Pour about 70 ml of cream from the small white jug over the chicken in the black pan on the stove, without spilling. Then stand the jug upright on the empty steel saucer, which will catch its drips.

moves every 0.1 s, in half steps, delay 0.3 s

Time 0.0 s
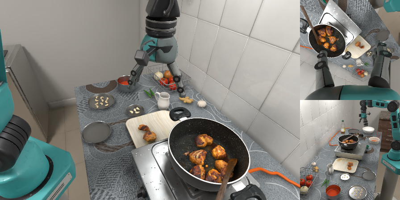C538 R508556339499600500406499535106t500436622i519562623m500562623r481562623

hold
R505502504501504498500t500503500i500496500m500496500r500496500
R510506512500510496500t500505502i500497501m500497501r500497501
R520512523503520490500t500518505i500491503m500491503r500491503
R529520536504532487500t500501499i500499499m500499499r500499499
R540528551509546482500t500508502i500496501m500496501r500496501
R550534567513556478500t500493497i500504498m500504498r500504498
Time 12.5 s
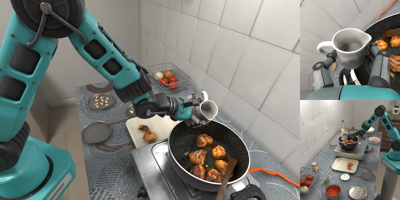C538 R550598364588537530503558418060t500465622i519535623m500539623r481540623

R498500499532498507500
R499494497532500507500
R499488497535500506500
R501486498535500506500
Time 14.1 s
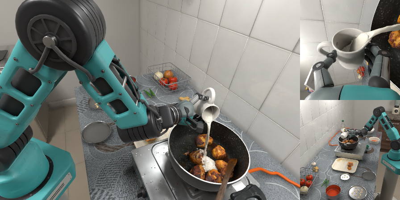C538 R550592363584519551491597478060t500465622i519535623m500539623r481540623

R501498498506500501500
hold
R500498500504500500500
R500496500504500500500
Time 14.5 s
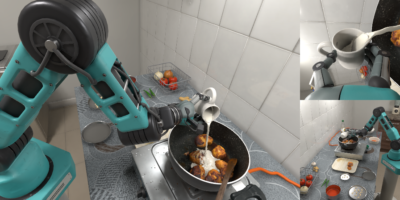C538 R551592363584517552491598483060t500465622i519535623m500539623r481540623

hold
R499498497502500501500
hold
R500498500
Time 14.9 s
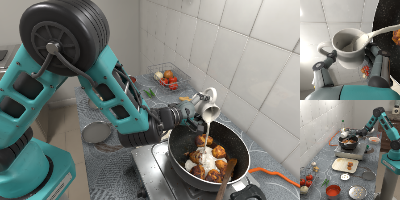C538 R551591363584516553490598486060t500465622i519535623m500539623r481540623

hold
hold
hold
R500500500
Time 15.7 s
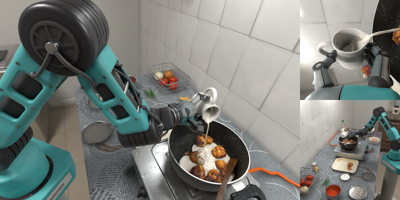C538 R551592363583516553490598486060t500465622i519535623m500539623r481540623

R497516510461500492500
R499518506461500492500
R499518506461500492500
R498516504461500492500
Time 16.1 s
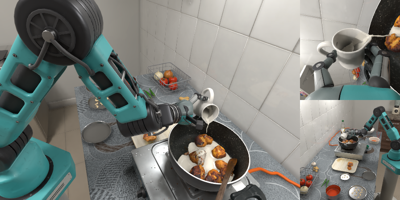C538 R550594364584524548494593465060t500465622i519535623m500539623r481540623

R498510504461500492500
R499502502461502494500
R500496500461502494500
R499492497461500492500
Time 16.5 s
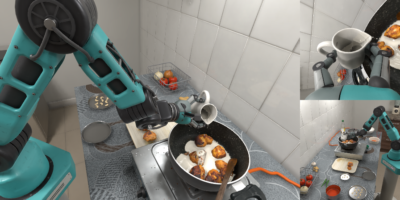C538 R550598365586531541500580440060t500465622i519535623m500539623r481540623

R500492496461500492500
R500490496463500493500
R501492498470502494500
R501496498478502496500
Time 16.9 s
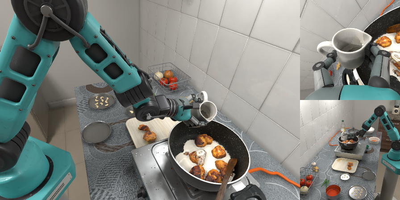C538 R550598365588537531503560420060t500465622i519535623m500539623r481540623

R500496500
R501498498496500498500
hold
R500500500
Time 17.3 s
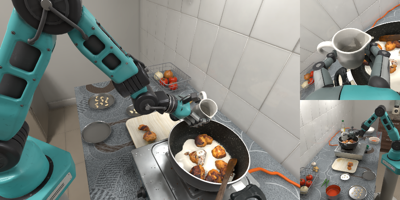C538 R550597364589539523505542410060t500465622i519535623m500539623r481540623

hold
hold
R499494506500496500500
R497488514499492502500
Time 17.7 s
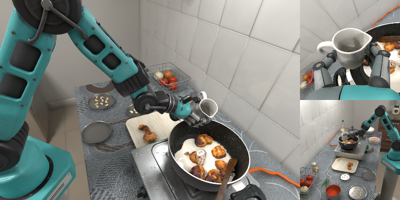C538 R550597364589539523505542409060t500465622i519535623m500539623r481540623

R495482529499486502500
R492478543497478501500
R488478556495470502500
R484478565491464500500
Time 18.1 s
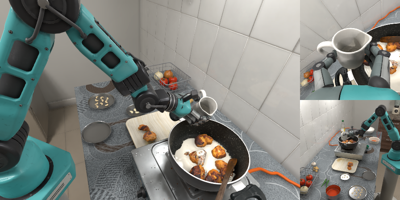C538 R550595366588539526508542409060t500465622i519535623m500539623r481540623

R479482570490464497500
R475488570488464497500
R471492568486464493500
R468496567485464490500
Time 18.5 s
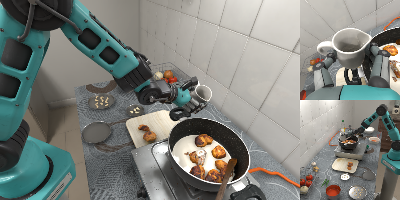C538 R547591378580541543528537411060t500465622i519535623m500539623r481540623

R465500563487466489500
R464502560488466488500
R460502559488464488500
R457504557488464488500
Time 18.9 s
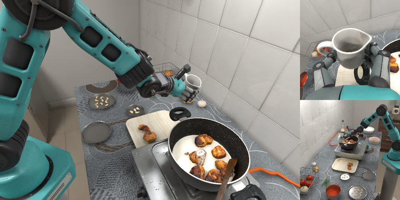C538 R541590393570542558551526418060t500465622i519535623m500539623r481540623

R451508554489466486500
R448510552492466485500
R447510550494464486500
R444512546493464488500
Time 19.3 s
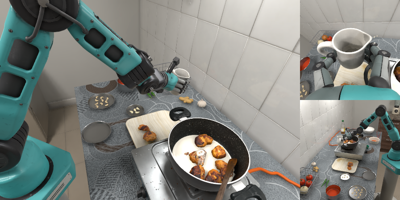C538 R532591405557542570572514432060t500465622i519535623m500539623r481540623

R439516544495462491500
R436516540497462492500
R436518536498462495500
R432520534499462497500
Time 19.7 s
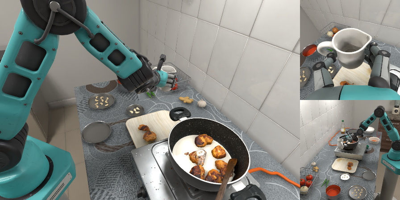C538 R520593415542541581588503452060t500465622i519535623m500539623r481540623

R431522527500460500500
R430522524501460503500
R431522518500462500500
R430526515500462500500
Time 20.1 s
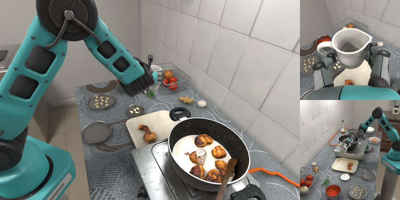C538 R505597423520541589598500478060t500465622i519535623m500539623r481540623

R429528510500460500500
R428530505500460500500
R428530501500460500500
R430530497499460502500
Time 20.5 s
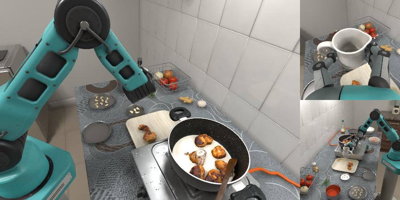C538 R490602427495541591600500506060t500465622i519535623m500539623r481540623

R433532492499462502500
R435534486500462500500
R435536482500460500500
R439538479500460500500
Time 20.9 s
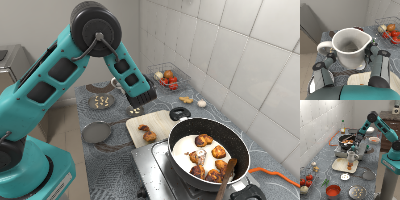C538 R475609426469541586594500534060t500465622i519535623m500539623r481540623

R441538476500460500500
R443540470500462500500
R447544467499462502500
R449546464499460502500
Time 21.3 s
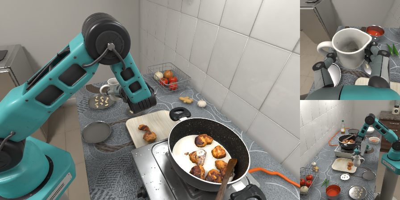C538 R461616422446541574581500559060t500465622i519535623m500539623r481540623

R454546462500460500500
R458548459500462500500
R462552455498462499500
R466558452498462499500
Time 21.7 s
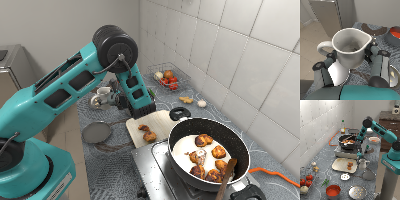C538 R450626415428540556561500579060t500465622i519535623m500539623r481540623

R471558455500464500500
R477558460500468500500
R484554468500474500500
R491548478500482500500
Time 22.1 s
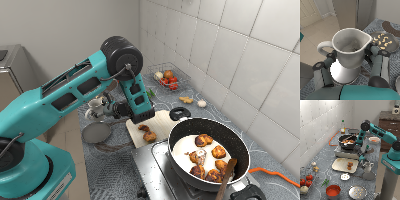C538 R442637405415541534538500593060t500465622i519535623m500539623r481540623

R495538487500490500500
R498526495498496499500
R498512499
hold
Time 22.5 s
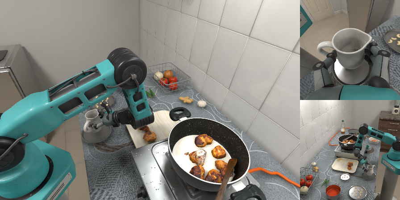C538 R439648398411540520522500598060t500465622i519535623m500539623r481540623

R500500500
hold
hold
R500504500
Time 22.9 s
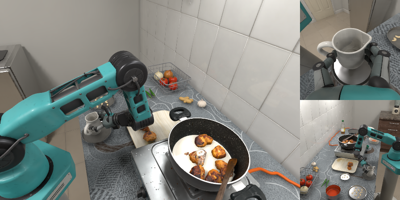C538 R439650398411541519521500598060t500465622i519535623m500539623r481540623

R500508500
R500512500
R502510501
R502510501
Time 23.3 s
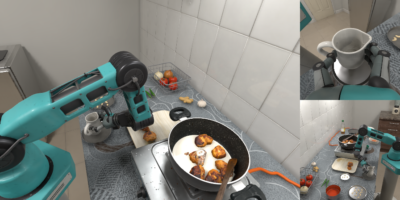C538 R439651398411541519521500598060t500465622i519535623m500539623r481540623

R501510498
R501512498
R500512500
R500498500
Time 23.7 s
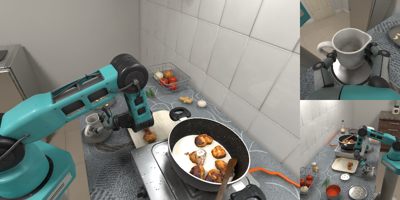C538 R439654398411541519521500598060t500465622i519535623m500539623r481540623

hold
hold
hold
hold
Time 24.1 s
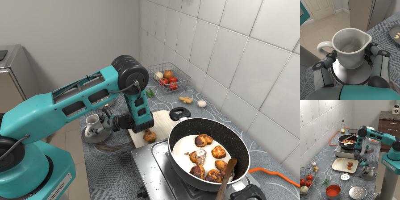C538 R439654398411541519521500598060t500464622i519535623m500539623r481540623

hold
R499500502t500527494i500485498m500484498r500485499
Rt500508499i500495500m500495500r500496500
Rt500499500i500501500m500501500r500501500
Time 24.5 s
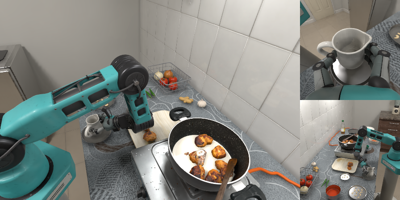C538 R439654398411541519521500598060t500464622i519535623m500539623r481540623

hold
Ri500501500m500501500r500501500
Rt500501500i500501500m500501500r500501500
Rt500498500i500503500m500503500r500503500
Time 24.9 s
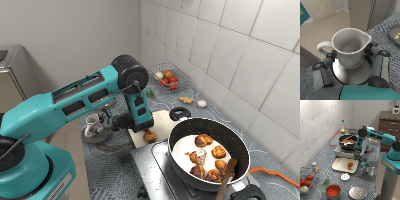C538 R439654398411541519521500598063t500462621i519537623m500540623r481542623

R503500499t500491500i500508500m500507500r500506500
R508498497t500486500i500510500m500509500r500509500
R515492496t500486500i500511500m500511500r500511500
R527478495501500498500t500492500m500507500r500507500
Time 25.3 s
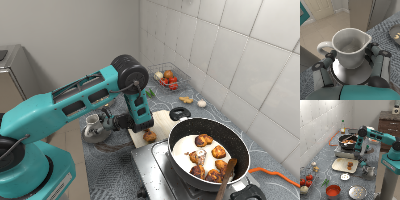C538 R439654398411541519521500598067t500461622i519539623m500542623r481544623

R537464492500500496500m500503500r500503500
R540444491496500489500m500499500r500499500
R537426492496500485500r500498500
R542416492496500485500r500497500
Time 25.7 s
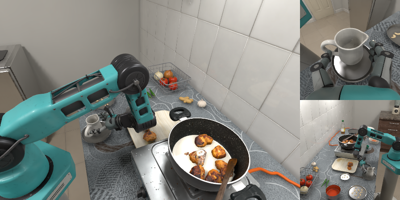C538 R443651397411542519521500598090t500448622i519550624m500553623r481554624

R548420488497500488500
R548436488
R542454492499500497500
R532470493
